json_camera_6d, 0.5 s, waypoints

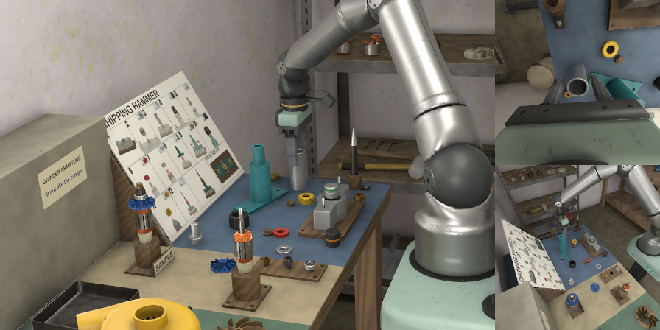R 119 -20 1967, 7 93 35, -36 35 -86, 54. Camera 757, -7 -93 -35
{"arm": {"position": [0.119, -0.020, 1.967], "rotation": [0.930, 0.069, -0.362, -0.362, 0.349, -0.864], "gripper": 0.054}}

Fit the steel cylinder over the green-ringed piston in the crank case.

{"arm": {"position": [0.119, -0.020, 1.967], "rotation": [0.930, 0.070, -0.362, -0.362, 0.349, -0.864], "gripper": 0.028}}
